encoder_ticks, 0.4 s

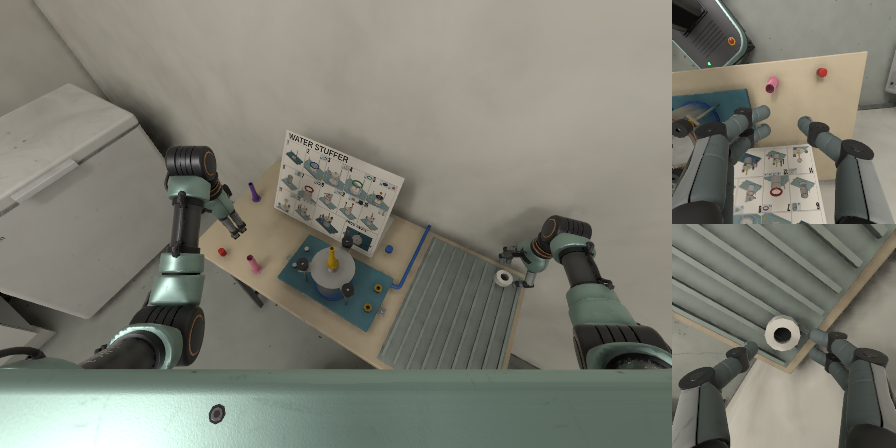R joints 15 35 55 34 -76 -24, 448 -537 873, 0 0 -100, 100 7 0, 57, tips 0 -38 145, 12 36 147, -12 36 146. L joints 20 8 93 8 -113 -129, 512 284 1031, 0 0 -100, 63 77 0, 30, tips 0 24 146, 12 -23 147, -12 -22 147. Torso joints 906. Base. Head 0 57. Camera 124 -1 1654, 54 0 -84, 0 -100 0
2221,2441,2676,2436,1183,1781,57,0,-38,145,12,36,147,-12,36,146,2279,2139,3108,2140,758,581,30,0,24,146,12,-23,147,-12,-22,147,906,0,0,2048,2048,2701

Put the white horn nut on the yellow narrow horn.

2241,2422,2606,2423,1228,1753,57,0,-37,145,12,36,147,-12,36,146,2280,2139,3107,2140,758,581,31,0,24,146,12,-23,146,-12,-23,147,906,0,0,2048,2048,2701
